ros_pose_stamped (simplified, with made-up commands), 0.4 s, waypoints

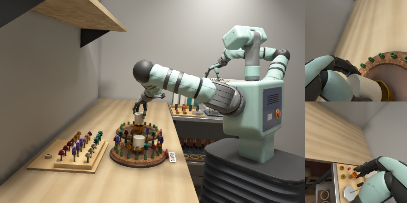R 456 -364 310, 0 0 -100, 100 0 0, 81, tips 13 -10 103, 18 89 104, 3 90 105. L 571 166 106, 0 4 -100, -100 1 0, 42, tips 13 -11 104, 20 -65 105, 6 -68 105. Base. Camera -383 1085 454, 67 -71 -20, -72 -69 7
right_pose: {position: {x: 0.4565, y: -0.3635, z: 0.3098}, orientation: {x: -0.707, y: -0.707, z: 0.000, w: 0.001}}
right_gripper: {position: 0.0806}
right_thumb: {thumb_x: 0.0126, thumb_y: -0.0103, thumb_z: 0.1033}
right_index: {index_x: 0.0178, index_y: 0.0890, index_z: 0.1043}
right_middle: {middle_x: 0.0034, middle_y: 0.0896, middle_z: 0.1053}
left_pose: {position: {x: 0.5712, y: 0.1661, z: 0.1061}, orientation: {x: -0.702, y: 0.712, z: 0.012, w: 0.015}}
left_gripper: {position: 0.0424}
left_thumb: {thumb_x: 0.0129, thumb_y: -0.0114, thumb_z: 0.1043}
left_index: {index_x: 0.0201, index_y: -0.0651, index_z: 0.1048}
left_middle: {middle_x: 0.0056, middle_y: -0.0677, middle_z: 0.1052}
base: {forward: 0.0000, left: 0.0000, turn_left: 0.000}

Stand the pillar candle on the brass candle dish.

right_pose: {position: {x: 0.4564, y: -0.3634, z: 0.3099}, orientation: {x: -0.707, y: -0.707, z: -0.001, w: 0.001}}
left_pose: {position: {x: 0.5711, y: 0.1604, z: 0.0966}, orientation: {x: -0.701, y: 0.711, z: 0.034, w: 0.039}}
left_gripper: {position: 0.0276}
left_thumb: {thumb_x: 0.0129, thumb_y: -0.0242, thumb_z: 0.1025}
left_index: {index_x: 0.0195, index_y: -0.0633, index_z: 0.1054}
left_middle: {middle_x: 0.0056, middle_y: -0.0587, middle_z: 0.1032}
base: {forward: -0.0002, left: -0.0002, turn_left: 0.000}
